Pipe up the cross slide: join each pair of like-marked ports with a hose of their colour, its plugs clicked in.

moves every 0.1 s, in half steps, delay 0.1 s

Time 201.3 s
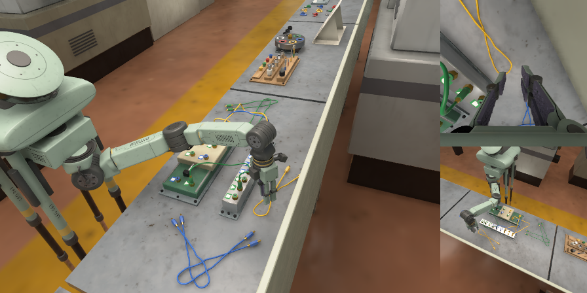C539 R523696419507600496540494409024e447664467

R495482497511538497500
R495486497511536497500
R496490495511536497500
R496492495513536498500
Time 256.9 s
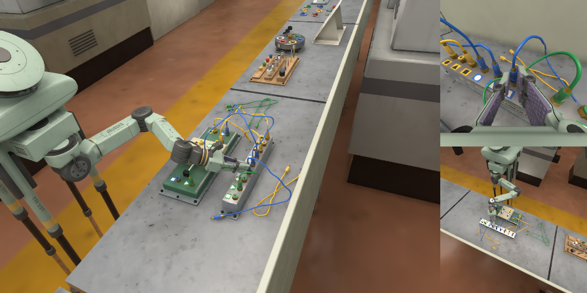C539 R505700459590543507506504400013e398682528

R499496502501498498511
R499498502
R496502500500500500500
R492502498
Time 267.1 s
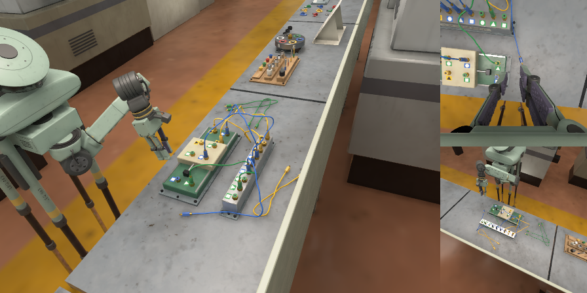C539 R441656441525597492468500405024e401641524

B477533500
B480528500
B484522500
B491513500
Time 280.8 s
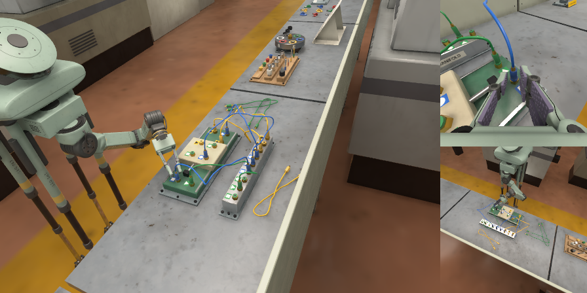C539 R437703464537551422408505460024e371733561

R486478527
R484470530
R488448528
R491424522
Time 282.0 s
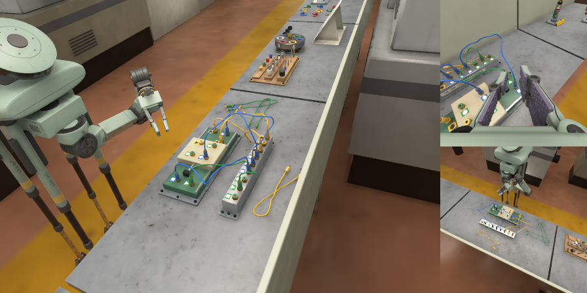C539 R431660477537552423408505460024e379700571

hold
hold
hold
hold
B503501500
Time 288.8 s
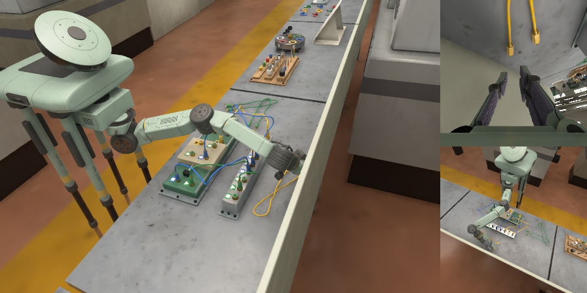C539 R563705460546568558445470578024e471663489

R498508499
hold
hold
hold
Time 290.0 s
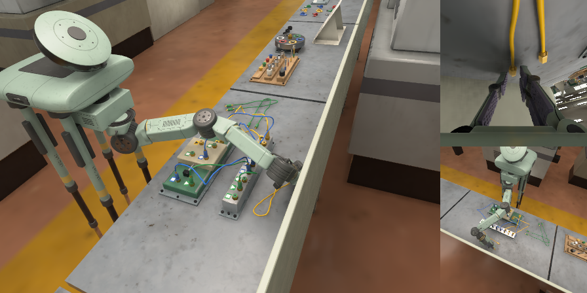C539 R563718463545567559446468578024e473670492

R500502500
R500502500500500500476
hold
hold
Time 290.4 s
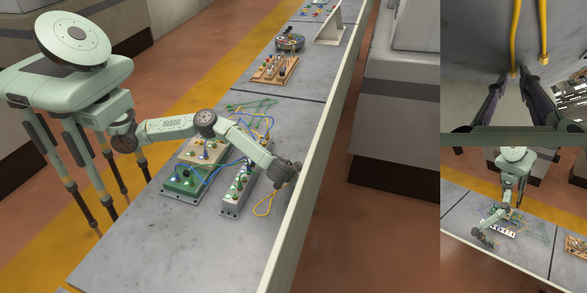C539 R563719463545567559446468578024e473670492

hold
hold
hold
hold
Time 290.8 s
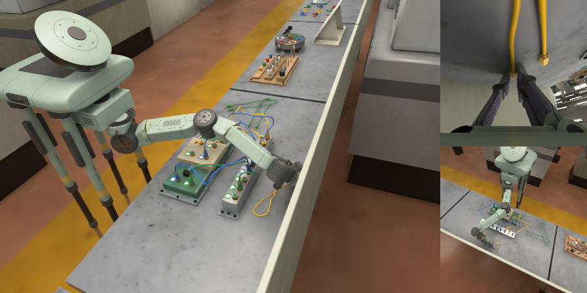C539 R563719463545567559446468578013e473670492

hold
hold
hold
hold
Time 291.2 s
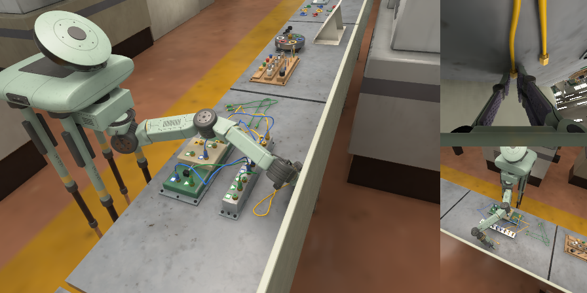C539 R563719463545567559446468578013e473670492

hold
R499476502498500499500
R498454504495498497500
R495442506483492493500
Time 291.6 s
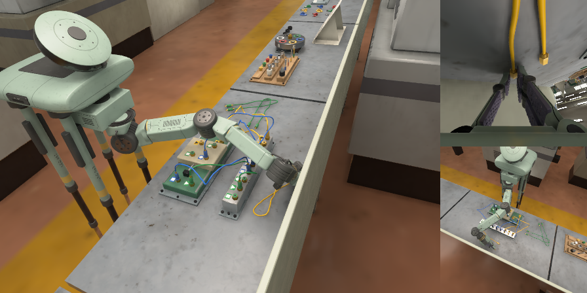C539 R563717463546567559446468578013e473669492

R494446508472488490500
R494448512467486490500
R494450512467484490500
R491450513467484490500
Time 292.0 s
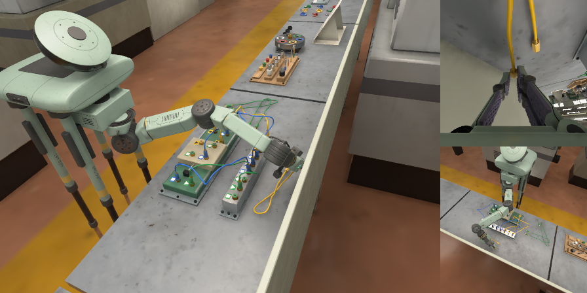C539 R561704465546575548437489577013e471661502

R490452515467484490500
R489452517467484490500
R486454518468484492500
R485454519467482494500
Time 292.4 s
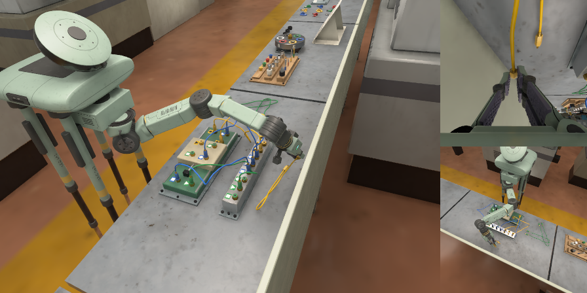C539 R559694468547581535429512569013e469656514

R484454523467482494500
R482458527466482496500e488500554
R479464527468482497500e485502555
R475468530468482497500
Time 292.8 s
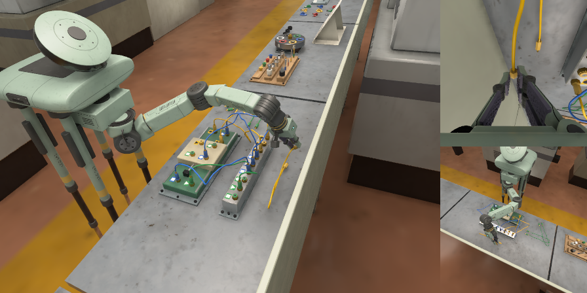C539 R555684473547586520421530554013e466655525

R473468531468482497500
R475466530466482500500
R478466529468480501500
R477466526468480501500
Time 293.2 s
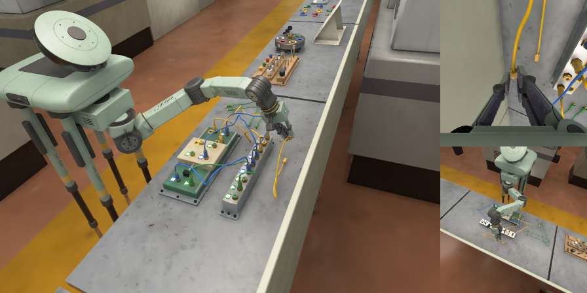C539 R550678479547588507416541536013e462655535

R476464528468480501500
R474468532467482503500
R472474533467482503500
R470484536466482505500
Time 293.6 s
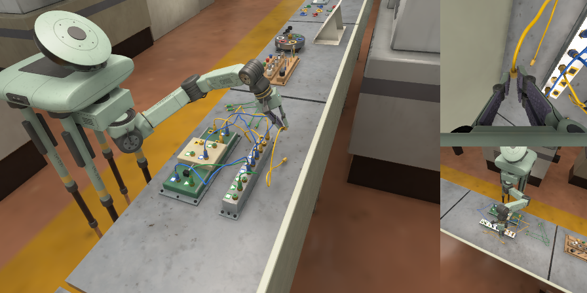C539 R544670486546588490412546510013e456658547

R466492539468482506500
R466498539469482507500
R465502538469482508500
R465508538466482509500
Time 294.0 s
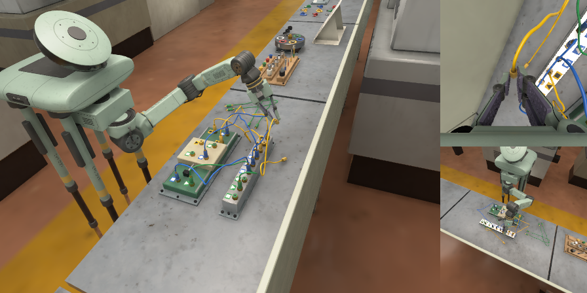C539 R538668493545586477411544490013e451662556

R467514537468482510500
R471524534468484510500e473560540
R476534528468484510500
R483544520468484513500
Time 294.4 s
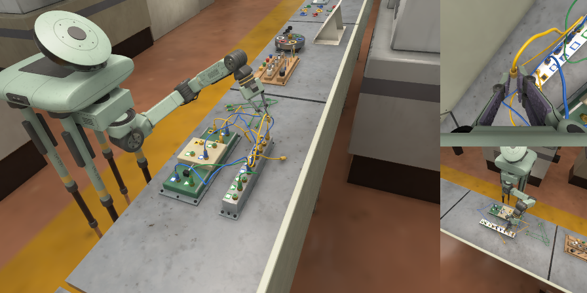C539 R530672502543581461411531466013e443677568

R489548512468484513500
R495550506468484513500
R497552505470486514500
R496552503477490510500
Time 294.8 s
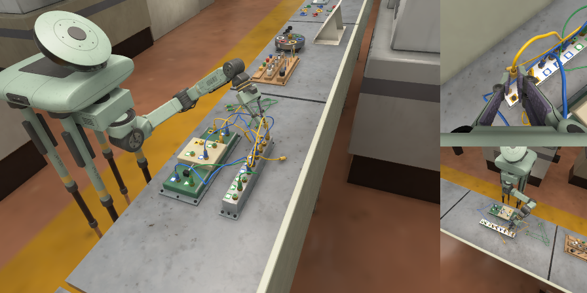C539 R528682504541574447414513450013e438691572

R499546502485494508500
R500526500
R500508500
hold
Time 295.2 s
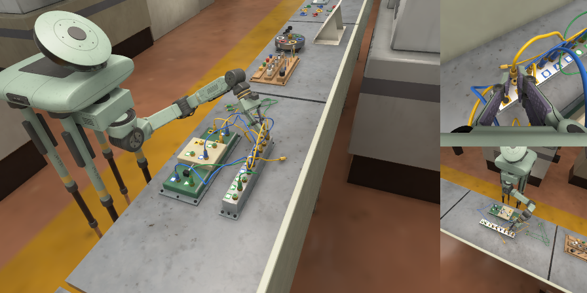C539 R528690505540571442416503446013e436697573

hold
R499518502499500502500
R497534501498500504500
R498534499
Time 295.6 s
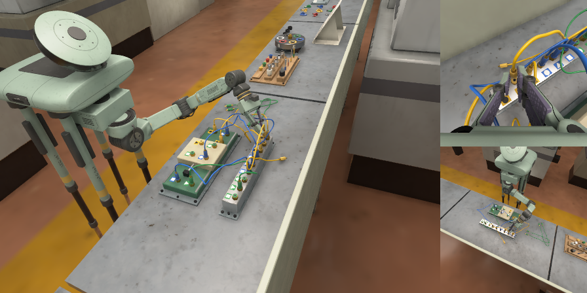C539 R528692505539571442416503446013e436698573

R500524500
R500520500
R500522500
R500522500
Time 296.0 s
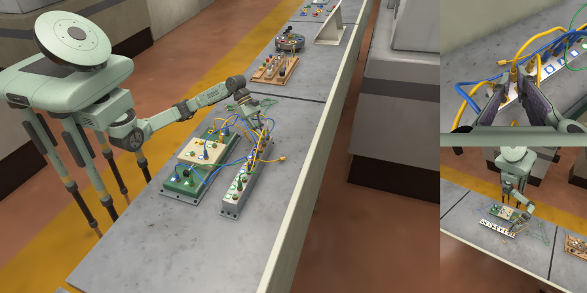C539 R528697505539571441416502446013e435702573

R501526498503500504500
R501528498506500505500
R501532498
R504538497507500508500
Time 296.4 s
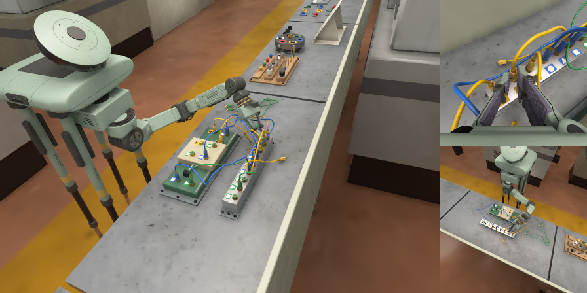C539 R528699505540570441416503446013e434703573

R504542497
R504538497509500509500
hold
hold
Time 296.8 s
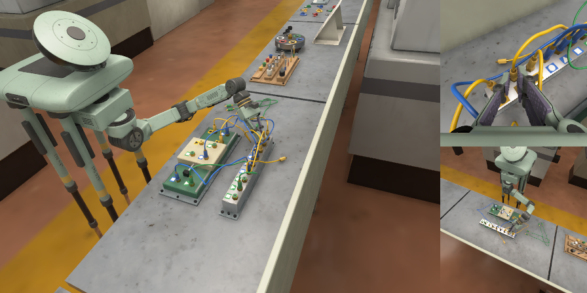C539 R528700505540571442416503446013e434703573

hold
R501520498503500504500
R500508500502500501500
R500502500502500501500
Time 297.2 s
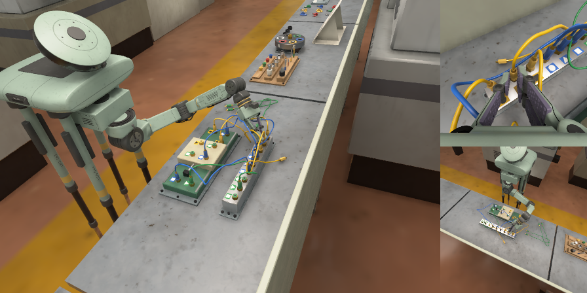C539 R528700505540571442416503446013e434704573

R500498500500500500511
hold
hold
hold
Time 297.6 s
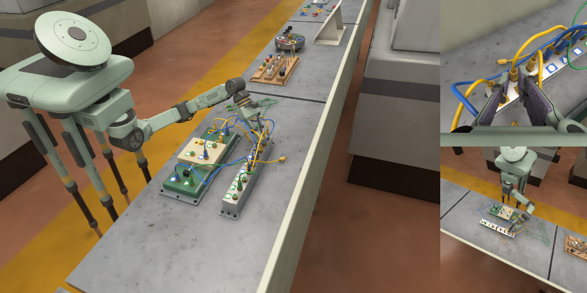C539 R528699505540571442416503446024e434704573

R501500503
R500498504
R497496505
R493488510
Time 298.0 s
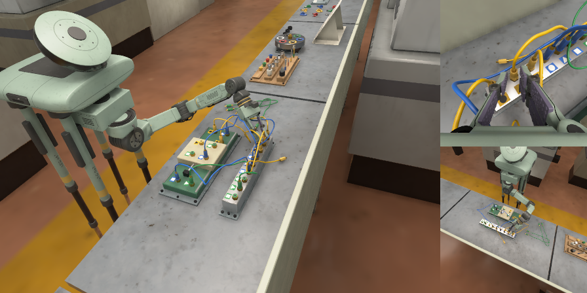C539 R528699505540571442416503446024e434703573

R490480515
R484470521
R485462524
R497442523505506496500
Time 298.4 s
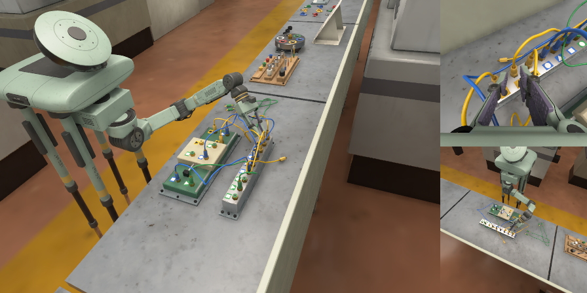C539 R525694509540571442416503446024e432701575

R510426521506512492500
R515416519507514490500
R514422516507512490500
R511450510
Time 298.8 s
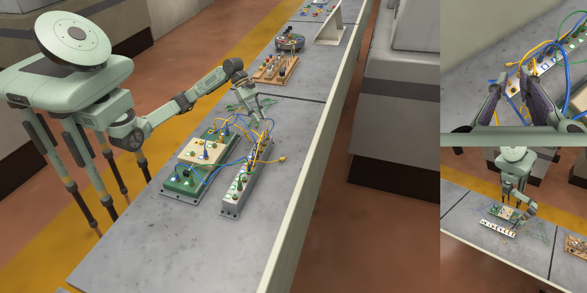C539 R527678513539571442412510453024e435691574

R504482505502502496500
hold
hold
hold
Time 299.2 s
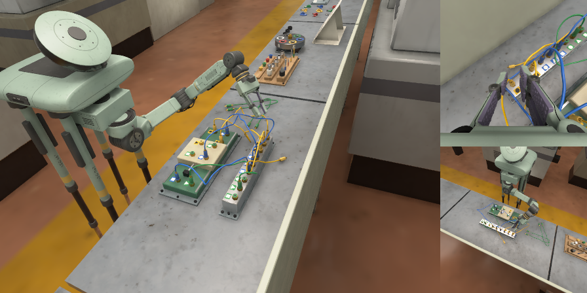C539 R528674514540571442412513455024e437687573

hold
R495478504503502499500
R494456508505504498500
R497444505516510495500
R505452498527516491500
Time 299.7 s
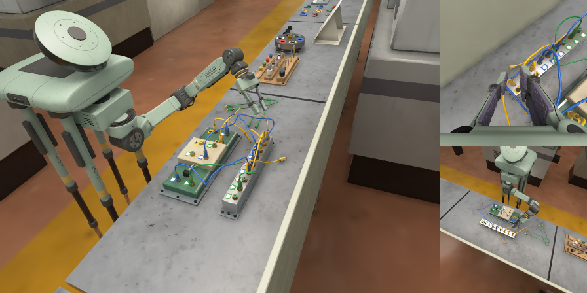C539 R527669515540572443411514456024e437683573

R515460485531520492500
R525472474531522492500
R533484467531522492500
R535494464531522493500
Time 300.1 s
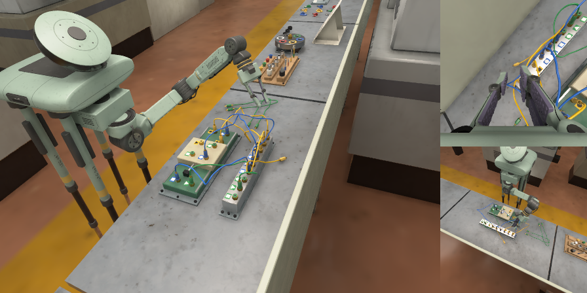C539 R530661513537580453407527474024e443669567

R534506466531522493500
R529518470531524493500
R525530474531524496500
R519538481530524498500
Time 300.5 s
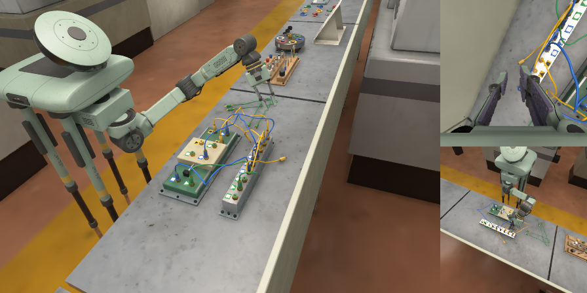C539 R537662505534588466406535497024e450661557

R513542484530524498500
R512544486530526498500
R511542488530526500500
R511544488529526501500
